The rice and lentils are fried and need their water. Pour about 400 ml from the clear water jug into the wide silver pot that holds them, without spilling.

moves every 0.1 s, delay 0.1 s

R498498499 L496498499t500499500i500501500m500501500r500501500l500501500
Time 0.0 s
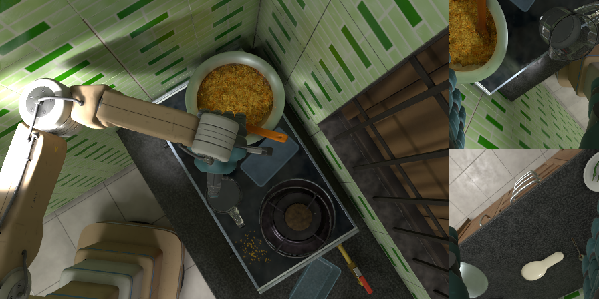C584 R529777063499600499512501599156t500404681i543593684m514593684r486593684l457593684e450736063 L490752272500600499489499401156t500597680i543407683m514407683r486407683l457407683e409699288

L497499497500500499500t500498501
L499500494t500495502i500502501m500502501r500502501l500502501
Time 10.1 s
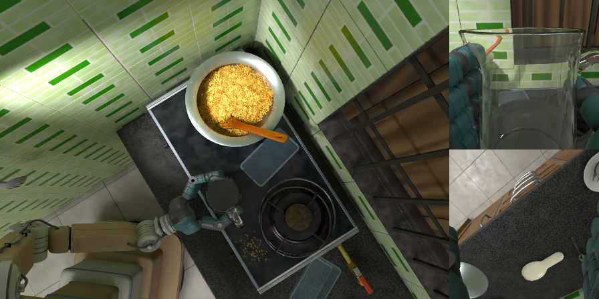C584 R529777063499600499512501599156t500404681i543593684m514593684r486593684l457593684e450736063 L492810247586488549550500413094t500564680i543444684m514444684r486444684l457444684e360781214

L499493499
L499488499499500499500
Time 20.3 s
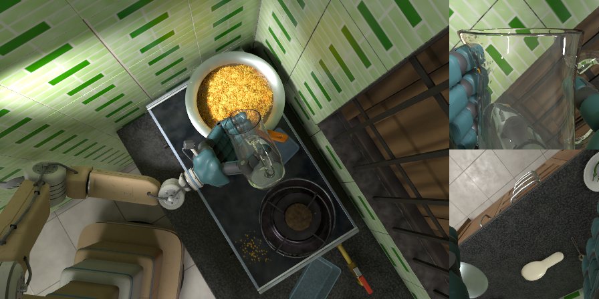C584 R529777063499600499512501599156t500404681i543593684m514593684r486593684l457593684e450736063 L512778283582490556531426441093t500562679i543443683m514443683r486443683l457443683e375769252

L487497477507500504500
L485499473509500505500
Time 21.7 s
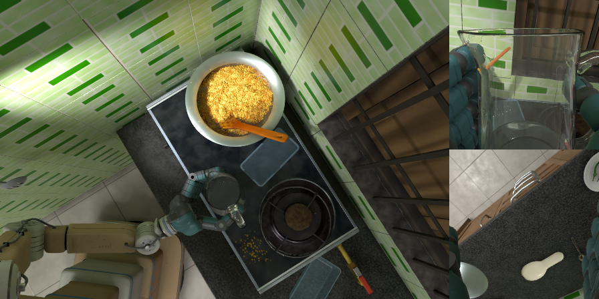C584 R529777063499600499512501599156t500404681i543593684m514593684r486593684l457593684e450736063 L493800247585488551550489414093t500562679i543443683m514443683r486443683l457443683e358780214

L498515497503500503500
L498512498
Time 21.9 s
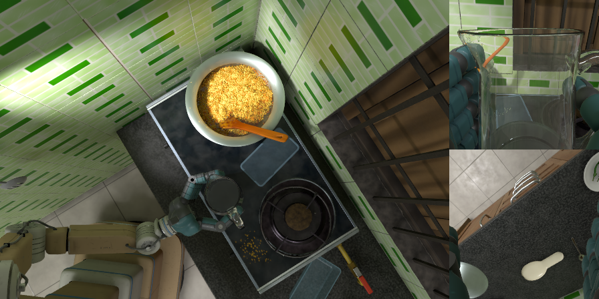C584 R529777063499600499512501599156t500404681i543593684m514593684r486593684l457593684e450736063 L492805246586488550550495414093t500562679i543443683m514443683r486443683l457443683e358780213

L498506499500500501500
L498503499
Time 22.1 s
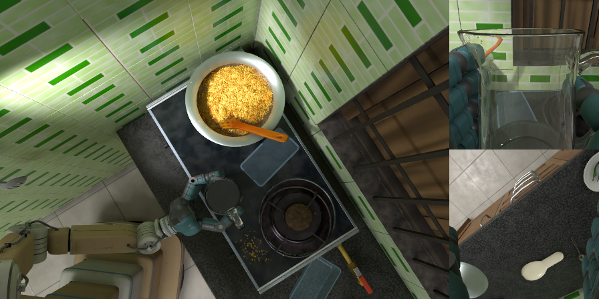C584 R529777063499600499512501599156t500404681i543593684m514593684r486593684l457593684e450736063 L492808246586489550550496413093t500562679i543443683m514443683r486443683l457443683e360781213

hold
L499499500
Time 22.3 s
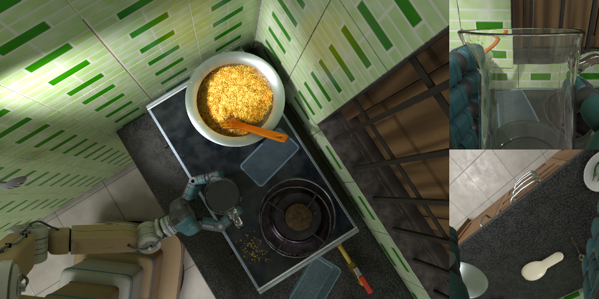C584 R529777063499600499512501599156t500404681i543593684m514593684r486593684l457593684e450736063 L492809246586489550550497413093t500562679i543443683m514443683r486443683l457443683e360781213

L499499500499500500500
hold
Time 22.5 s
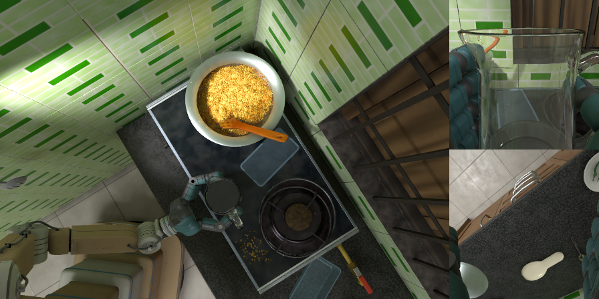C584 R529777063499600499512501599156t500404681i543593684m514593684r486593684l457593684e450736063 L492809246586489550550498413093t500563679i543443683m514444683r486444683l457443683e360781213

hold
hold
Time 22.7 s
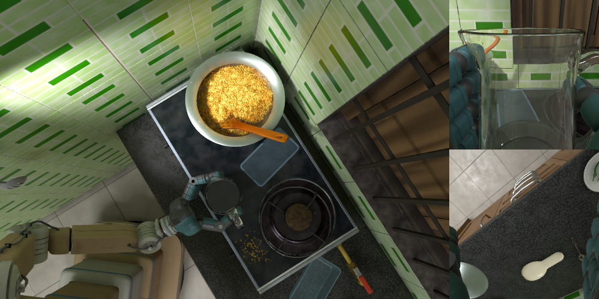C584 R529777063499600499512501599156t500404681i543593684m514593684r486593684l457593684e450736063 L492809246586489550550498413093t500563679i543444683m514444683r486444683l457443683e360781213

hold
hold
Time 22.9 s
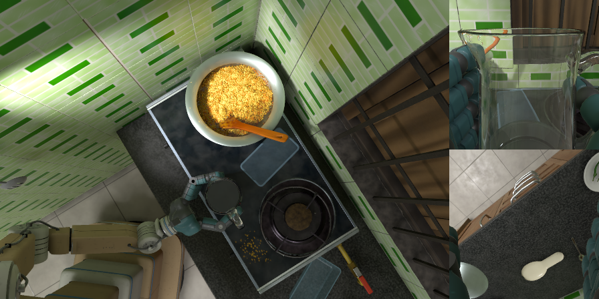C584 R529777063499600499512501599156t500404681i543593684m514593684r486593684l457593684e450736063 L492809246586489550550498413093t500563679i543444683m514444683r486444683l457443683e360781213

hold
L499497500497500499500
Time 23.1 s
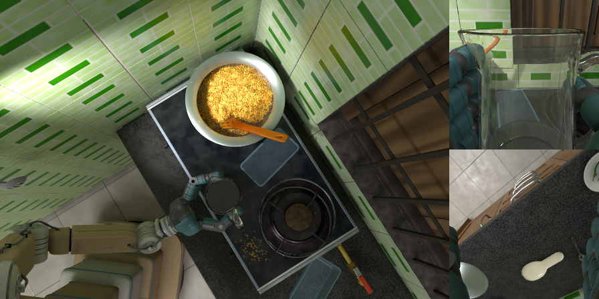C584 R529777063499600499512501599156t500404681i543593684m514593684r486593684l457593684e450736063 L492809246586489550550498413093t500563679i543444683m514444683r486444683l457443683e360781213

hold
hold
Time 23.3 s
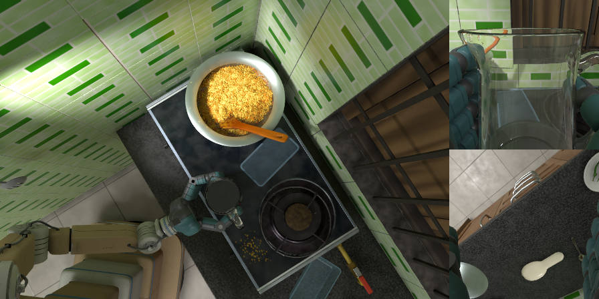C584 R529777063499600500512501599156t500404681i543593684m514593684r486593684l457593684e450736063 L492809246586489550550497413093t500563679i543444683m514444683r486444683l457443683e360781213

L499497499
hold
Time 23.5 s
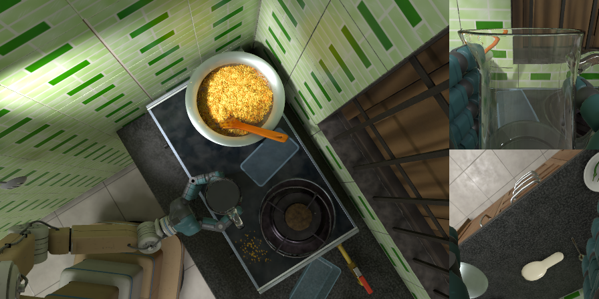C584 R529777063499600499512501599156t500404681i543593684m514593684r486593684l457593684e450736063 L492809246586489550550497413093t500563679i543444683m514444683r486444683l457444683e360781213

L499499499501500500500t500488500i500507500m500506500r500507500l500507500
Lt500501500i500501500m500501500r500501500l500500501
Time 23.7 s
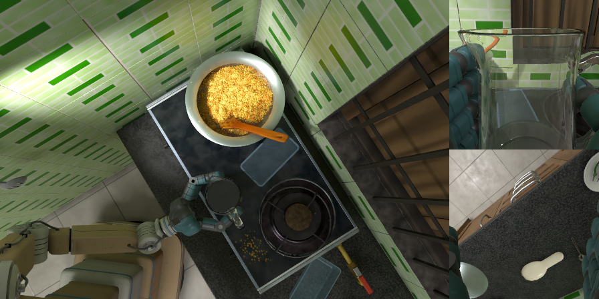C584 R529777063499600499512501599156t500404681i543593684m514593684r486593684l457593684e450736063 L492809246586489550550497413093t500563679i543444683m514444683r486444683l457444683e360781213

L499498500500500500500i500499500m500499500r500499500l500499500
Lt500501500i500498500m500498500r500498500l500498500
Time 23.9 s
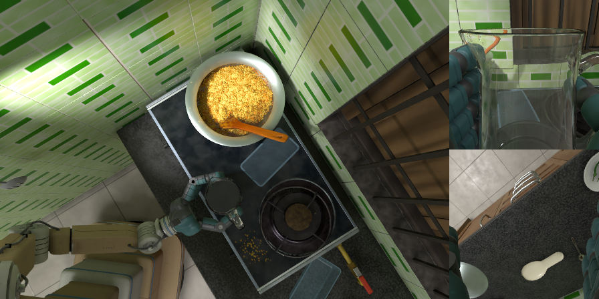C584 R529777063499600499512501599156t500404681i543593684m514593684r486593684l457593684e450736063 L492809246586488550550499413095t500564679i543443683m514443683r486443683l457443683e360781213

Li500497500m500497500r500497500l500497500
Lt500501500i500497500m500497500r500497500l500497500
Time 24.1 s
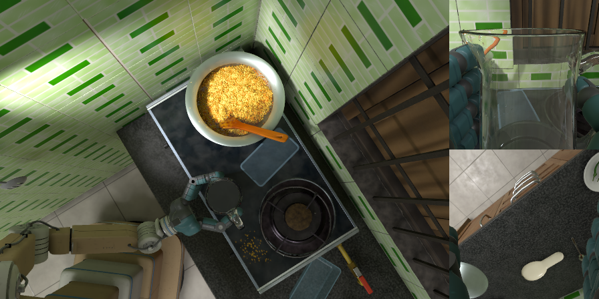C584 R529777063499600500512501599156t500404681i543593684m514593684r486593684l457593684e450736063 L492809246586488550550499413098t500566679i543442683m514442683r486442683l457442683e360781213

Lt500507501i500491500m500492500r500492500l500490500
Lt500514501i500487500m500487500r500487500l500486500
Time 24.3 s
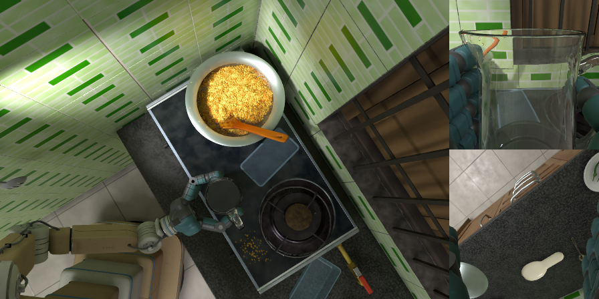C584 R529777063499600500512501599156t500404681i543593684m514593684r486593684l457593684e450736063 L492809246586488550550499413100t500566679i543440683m514440683r486440683l457440683e360781213

Lt500512501i500488500m500488500r500488500
Lt500506500
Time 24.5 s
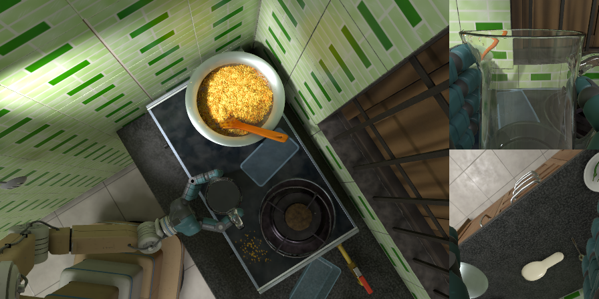C584 R529777063499600500512501599156t500404681i543593684m514593684r486593684l457593684e450736063 L492809246586488550550498413107t500569680i543436683m514436683r486436683l457436683e360781213

hold
hold
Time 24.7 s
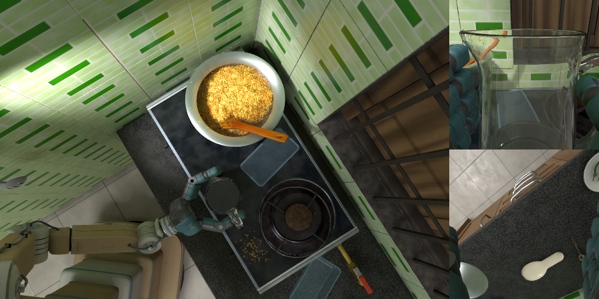C584 R529777063499600500512501599156t500404681i543593684m514593684r486593684l457593684e450736063 L492809246586488550550498413124t500577680i543428683m514428683r486428683l457428683e360781213

L497499499
L494500498
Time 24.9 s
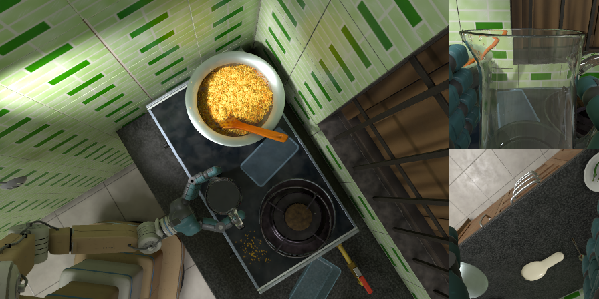C584 R529777063499600500512501599156t500404681i543593684m514593684r486593684l457593684e450736063 L492809246586488550550498413124t500577680i543427683m514427683r486427683l457427683e360781213

L490500495501500500500
L486499493
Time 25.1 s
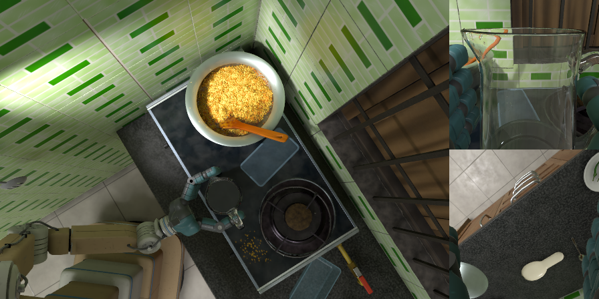C584 R529777063499600499512501599156t500404681i543593684m514593684r486593684l457593684e450736063 L492810245586489550550498413124t500577680i543427683m514427683r486427683l457427683e360781213

L481499490500501500500
L476498487500502500500
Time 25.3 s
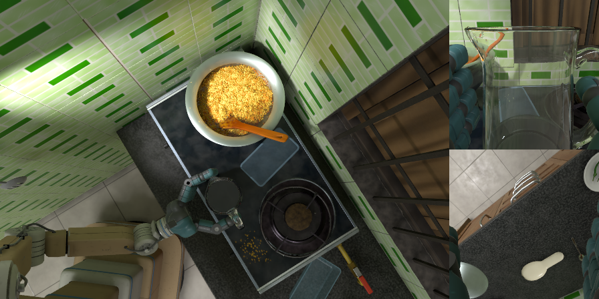C584 R529777063499600499512501599156t500404681i543593684m514593684r486593684l457593684e450736063 L489810244586488550550499413124t500577680i543427683m514427683r486427683l457427683e357780211

L473496487501502500500
L474491487501503500500
